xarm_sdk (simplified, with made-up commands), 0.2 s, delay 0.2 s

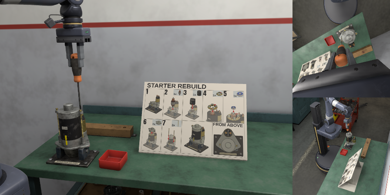R 416 -100 376, -1 0 -100, -2 100 0, 31. Camera -300 -674 495, 88 38 -27, 39 -92 -2
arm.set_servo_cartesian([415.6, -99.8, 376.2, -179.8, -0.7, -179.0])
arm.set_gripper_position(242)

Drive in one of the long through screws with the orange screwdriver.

arm.set_servo_cartesian([417.9, -102.1, 376.1, -180.3, -0.4, -123.9])
arm.set_gripper_position(174)
